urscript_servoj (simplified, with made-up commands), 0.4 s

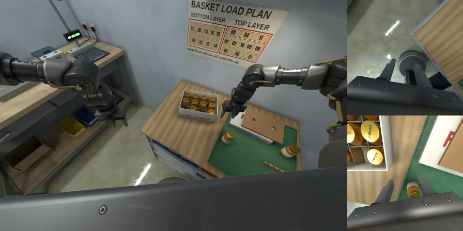R joints 93 47 -117 100 -65 -2 -32, 500 -369 141, 1 0 -100, -11 -99 0, 62. L joints 103 35 -115 122 -69 0 -5, 442 240 221, 0 0 -100, 0 -100 0, 50. Torso joints 821. Base. Head -5 55. Camera 122 -6 726, 57 -5 -82, -8 -100 0
right: servoj([1.6201, 0.8203, -2.0440, 1.7377, -1.1307, -0.0417, -0.5625])
right: rq_move(112)
left: servoj([1.8023, 0.6126, -2.0130, 2.1331, -1.2062, -0.0014, -0.0919])
left: rq_move(140)
set_torso([0.821])
set_base([0.000, 0.000, 0.0000])
set_head([-0.0811, 0.9593])

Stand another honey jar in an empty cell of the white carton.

right: servoj([1.6303, 1.0753, -2.0592, 1.8227, -1.1374, -0.0785, -0.5983])
left: servoj([1.8023, 0.6119, -2.0132, 2.1336, -1.2066, -0.0022, -0.0907])
set_base([0.000, 0.000, -0.0001])
